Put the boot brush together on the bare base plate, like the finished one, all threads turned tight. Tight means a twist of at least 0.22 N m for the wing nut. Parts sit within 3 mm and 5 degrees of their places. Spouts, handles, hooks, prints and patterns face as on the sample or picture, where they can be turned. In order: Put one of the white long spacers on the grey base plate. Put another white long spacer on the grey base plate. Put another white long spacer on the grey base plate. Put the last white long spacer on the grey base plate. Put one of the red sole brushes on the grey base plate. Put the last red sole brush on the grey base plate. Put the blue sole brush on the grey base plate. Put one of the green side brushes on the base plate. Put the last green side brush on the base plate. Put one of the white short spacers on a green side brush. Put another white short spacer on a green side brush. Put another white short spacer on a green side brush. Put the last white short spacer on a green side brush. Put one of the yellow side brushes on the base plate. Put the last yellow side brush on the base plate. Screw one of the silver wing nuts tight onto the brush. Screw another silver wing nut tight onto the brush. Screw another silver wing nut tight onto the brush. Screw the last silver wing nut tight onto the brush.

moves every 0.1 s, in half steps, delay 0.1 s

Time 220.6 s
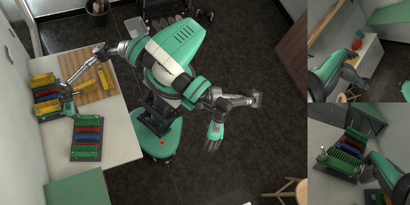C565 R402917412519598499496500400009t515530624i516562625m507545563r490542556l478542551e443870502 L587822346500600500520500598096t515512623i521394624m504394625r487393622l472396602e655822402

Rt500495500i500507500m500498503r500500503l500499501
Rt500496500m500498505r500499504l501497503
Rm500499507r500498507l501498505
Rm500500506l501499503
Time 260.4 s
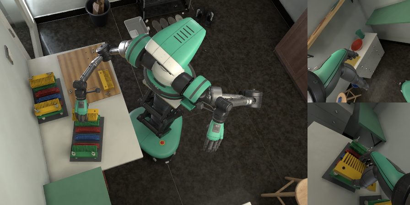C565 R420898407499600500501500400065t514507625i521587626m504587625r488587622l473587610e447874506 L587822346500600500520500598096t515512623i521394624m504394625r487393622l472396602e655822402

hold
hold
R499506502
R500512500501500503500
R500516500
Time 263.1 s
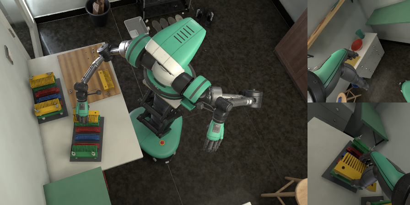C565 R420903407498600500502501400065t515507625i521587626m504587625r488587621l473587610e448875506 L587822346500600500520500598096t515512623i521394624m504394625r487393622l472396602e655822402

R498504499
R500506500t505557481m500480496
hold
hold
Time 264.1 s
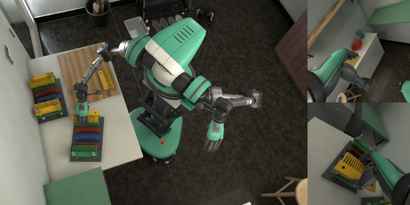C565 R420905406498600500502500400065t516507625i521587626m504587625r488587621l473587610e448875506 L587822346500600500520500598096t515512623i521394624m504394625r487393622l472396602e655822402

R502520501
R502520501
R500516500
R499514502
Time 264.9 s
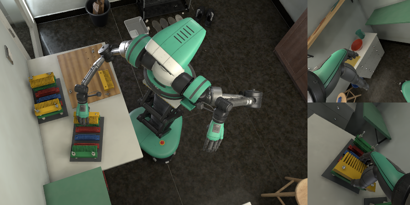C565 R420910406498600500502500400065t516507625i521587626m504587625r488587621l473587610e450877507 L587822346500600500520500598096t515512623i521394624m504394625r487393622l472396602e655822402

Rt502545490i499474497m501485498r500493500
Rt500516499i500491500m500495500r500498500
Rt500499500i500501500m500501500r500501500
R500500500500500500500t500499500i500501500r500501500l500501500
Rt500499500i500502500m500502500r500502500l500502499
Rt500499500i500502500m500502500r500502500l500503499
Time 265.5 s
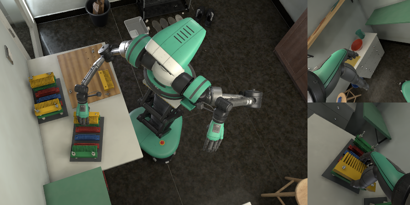C565 R420910406498600500502500400070t516504625i521589626m504589625r487588622l473587610e450877506 L587822346500600500520500598096t515512623i521394624m504394625r487393622l472396602e655822402

Rt500496499i500505500m500505500r500505500l499507498
Rt500491499i500511500m500510500r500510500l500508497
Rt500493500i500510500m500509500r500509500l499511495
R500500500t500497500i500504500m500505500r500505500
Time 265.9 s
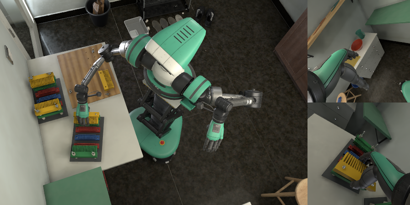C565 R420910407498600500502500400085t515498624i521599626m504597625r487597622l473594607e450877506 L587822346500600500520500598096t515512623i521394624m504394625r487393622l472396602e655822402

R500498500i500498500m500499500r500499500l499504498
R500484500t500502500i500496500m500497500r500497500l500499501
R500468500i500496500m500496500r500497500
R500450500l500497502
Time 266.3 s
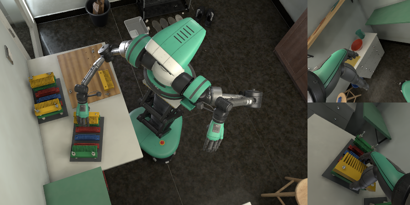C565 R420908406498600500502500400085t515497624i521597626m504597625r487597622l472599605e449876506 L587822346500600500520500598096t515512623i521394624m504394625r487393622l472396602e655822402

R500442500l500498501
R500444500
R500458500
R500478500
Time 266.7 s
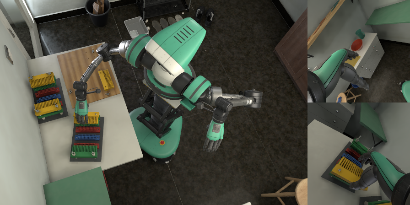C565 R420898407498600500502500400083t515498624i521596626m504595625r487596622l472597606e446873506 L587822346500600500520500598096t515512623i521394624m504394625r487393622l472396602e655822402

R500492500
hold
hold
B500502502
B500509506
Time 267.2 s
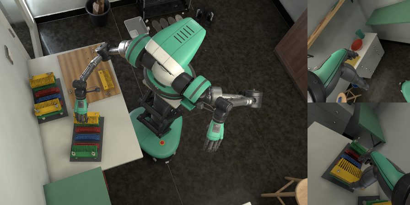C565 R420896407498600500502500400083t515498624i521596626m504595625r487596622l472597606e446873505 L587822346500600500520500598096t515512623i521394624m504394625r487393622l472396602e655822402

B499519513
B498529519
B498537526
B497544530
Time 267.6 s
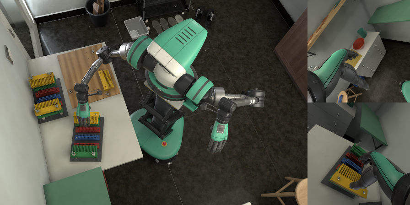C565 R428896397498600500506500400083t515498624i521596626m504595625r487596622l472597606e451873494 L597822343500600499516500599096t515512623i521394624m504394625r487393622l472396602e666822401

B497549534
B496551536
B496552537
B496551536
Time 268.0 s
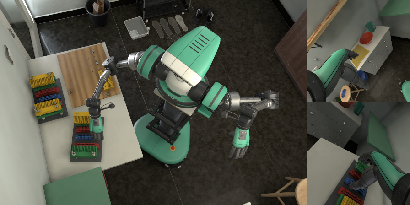C565 R451896373498600500516501401083t515498624i521596626m504595625r487596622l472597606e464873472 L624822336500600500506500600096t515512623i521394624m504394625r487393622l472396602e687822401

B497549534
B497544531
B498537526
B498528520
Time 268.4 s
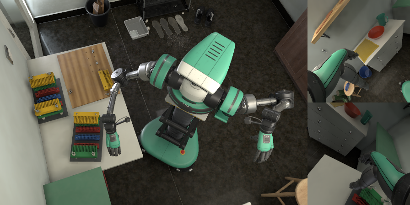C565 R475896352498600500525501403083t515498624i521596626m504595625r487596622l472597606e477873453 L651823332500600500497500600096t515512623i521394624m504394625r487393622l472396602e705822403

B499519514
hold
hold
hold
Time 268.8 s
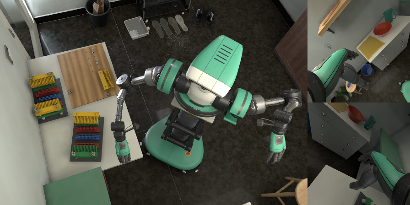C565 R483896346497600500529501404083t515498624i521596626m504595625r487596622l472597606e481873448 L660823332499600500494500600096t515512623i521394624m504394625r487393622l472396602e710822404

hold
hold
hold
hold
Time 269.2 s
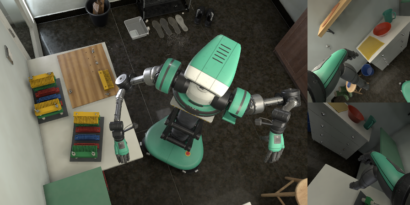C565 R482896347498600500529500404083t515498624i521596626m504595625r487596622l472597606e481873449 L659822332500600500494500600096t515512623i521394624m504394625r487393622l472396602e710822404

hold
hold
hold
hold
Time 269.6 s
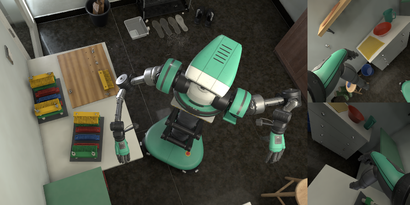C565 R482896347498600500529500404083t515498624i521596626m504595625r487596622l472597606e481873449 L659822332500600500494500600096t515512623i521394624m504394625r487393622l472396602e710822404

R491498514500504500500
R480500533500510500500
R464500554500518500500
R452500570500524500500
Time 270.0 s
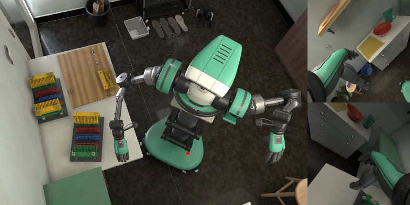C565 R480896351498600500524500403083t515498624i521596626m504595625r487596622l472597606e481871456 L659822332500600500494500600096t515512623i521394624m504394625r487393622l472396602e710822404

R443498584500528500500e518486584
R440500589500530500500e533498580
R439500593502532501500e546510572
R438500595502532501500
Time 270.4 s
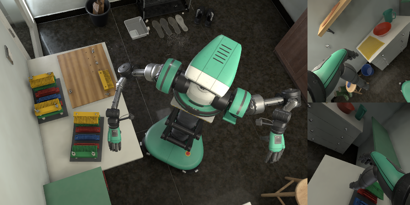C565 R469896367498600499505499400083t515498624i521596626m504595625r487596622l472597606e487870472 L659822332500600500494500600096t515512623i521394624m504394625r487393622l472396602e710822404

R438500595502532501500
R440500595501532498500
R443500597501532498500
R448502601502532501500
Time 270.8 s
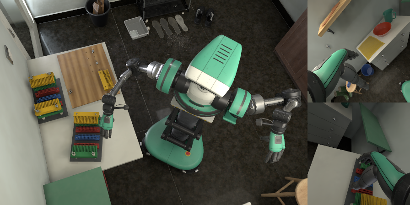C565 R456896387499600499482499402083t515498624i521596626m504595625r487596622l472597606e499874482 L659822332500600500494500600096t515512623i521394624m504394625r487393622l472396602e710822404

R453502604502532501500
R460500605502534501500
R463500606503534499500
R469502609501534498500
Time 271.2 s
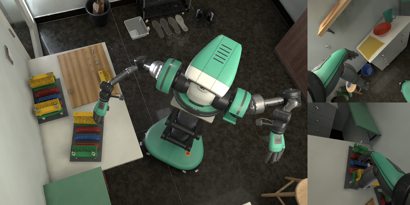C565 R447895408498600499459499409083t515498624i521596626m504595625r487596622l472597606e512877489 L659822332500600500494500600096t515512623i521394624m504394625r487393622l472396602e710822404

R475502610501532498500
R481502610500532500500
R487502611502532501500
R494502612503534499500
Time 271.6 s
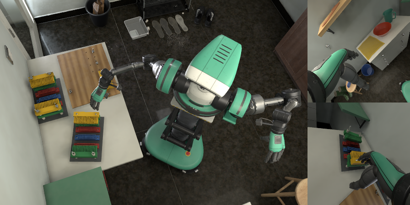C565 R442896430498600499440498420083t515498624i521596626m504595625r487596622l472597606e524878493 L659822332500600500494500600096t515512623i521394624m504394625r487393622l472396602e710822404

R498500612501532498500
R502500614500532500500
R503500612500532500500
R505502611501532498500
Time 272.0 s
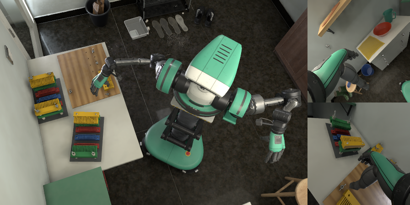C565 R442896454498600499423498437083t515498624i521596626m504595625r487596622l472597606e536878494 L659822332500600500494500600096t515512623i521394624m504394625r487393622l472396602e710822404

R505504611501530498500
R504508608502530501500
R503524597502526501500
R503544579500522500500
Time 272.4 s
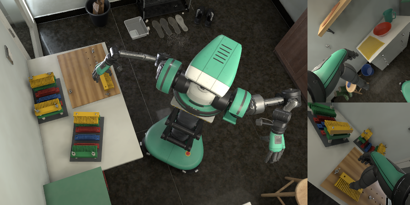C565 R443897476499600500411499455083t515498624i521596626m504595625r487596622l472597606e543878495 L659822332500600500494500600096t515512623i521394624m504394625r487393622l472396602e710822404

R501568554500516500500
R500584529
R499588511503504499500
R499584502
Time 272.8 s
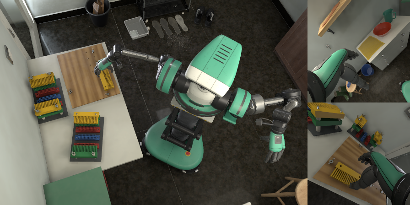C565 R443912486499600499407499463083t515498624i521596626m504595625r487596622l472597606e547881491 L659822332500600500494500600096t515512623i521394624m504394625r487393622l472396602e710822404

R500568500
R501550498
R500524500
hold
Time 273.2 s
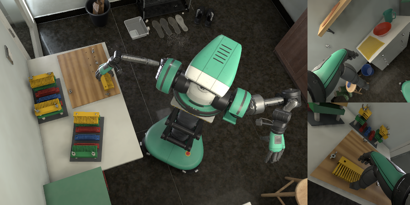C565 R443925486499600500407499464083t515498624i521596626m504595625r487596622l472597606e548883488 L659822332500600500494500600096t515512623i521394624m504394625r487393622l472396602e710822404

hold
hold
hold
R500512500
R500526500
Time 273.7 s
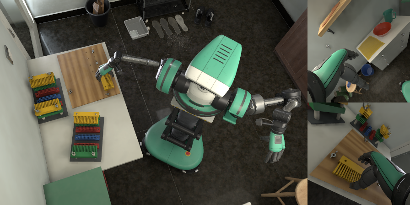C565 R442925486499600500407499464083t515498624i521596626m504595625r487596622l472597606e548884488 L659822332500600500494500600096t515512623i521394624m504394625r487393622l472396602e710822404

R503534499498498499500
R501534498
R500528500
R500522500
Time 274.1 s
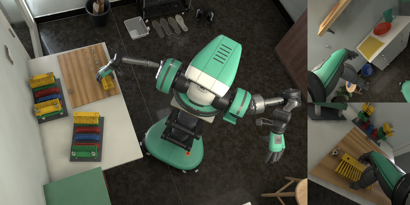C565 R443932486499600499407499463083t515498624i521596626m504595625r487596622l472597606e548885487 L659822332500600500494500600096t515512623i521394624m504394625r487393622l472396602e710822404

R500512500
R500504500
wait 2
Rt500507501i500497500m500495500r500495500l500496502
hold
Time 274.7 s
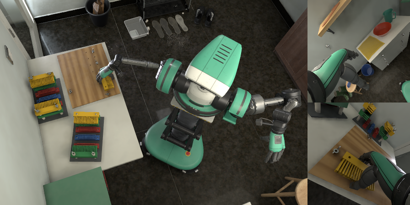C565 R443934486499600499407499463080t515499624i521595626m504594625r487595622l472596607e548885486 L659822332500600500494500600096t515512623i521394624m504394625r487393622l472396602e710822404

Rt500506500i500497500m500495500r500495500l500496502
Ri500497500m500495500r500495500l500496501
Rt499503500m500495500r500495500l501496501
Rt499499500i500497500m501500500r500495500l500495501
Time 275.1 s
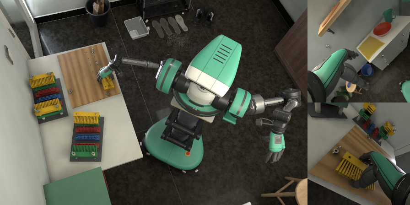C565 R443934486499600499407499463071t516504624i521591626m504589626r487588622l473588610e548885486 L659822332500600500494500600096t515512623i521394624m504394625r487393622l472396602e710822404

Ri500497500m500501500r500500499l500498500
Rr500501500l499505499
Ri500497500
Rt500501500i500497500
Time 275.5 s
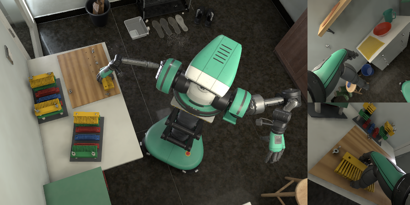C565 R443934486499600499407499463071t515502624i521588626m504589625r487588622l473587610e548885486 L659822332500600500494500600096t515512623i521394624m504394625r487393622l472396602e710822404

Rt500502500i500501500
Rt501524499i500491500m500494499r500497500l500501500
Rt503546492i499479498m500488498r500494500l500499500
Rt505558483i499468495m500483497r501492500
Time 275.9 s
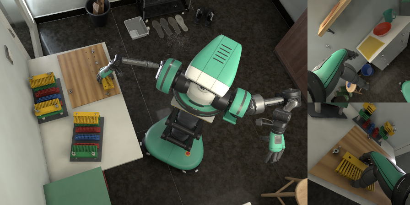C565 R443934486499600499407499463066t515507625i521588626m504588625r487588622l473589609e548885486 L659822332500600500494500600096t515512623i521394624m504394625r487393622l472396602e710822404

R500490500t504555483r501491500l500498501
R500472500t504556481i500465494m501481497l500497501
R500448500
R500428500l500499500
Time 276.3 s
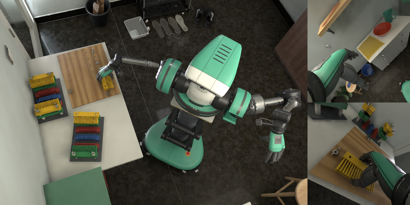C565 R443929486499600499407499463065t517508625i521588626m504588625r487587622l473586610e548884488 L659822332500600500494500600096t515512623i521394624m504394625r487393622l472396602e710822404

R500412500i500465493
R501406498
R500406496
R499408488500498500500
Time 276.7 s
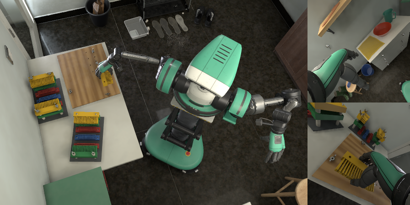C565 R443910486499600499407499463065t517507625i521587626m504587625r488587622l473586610e547880493 L659822332500600500494500600096t515512623i521394624m504394625r487393622l472396602e710822404

R494416471500492500500
R492430447500486500500
R487452423500480500500
R483474404500474500500
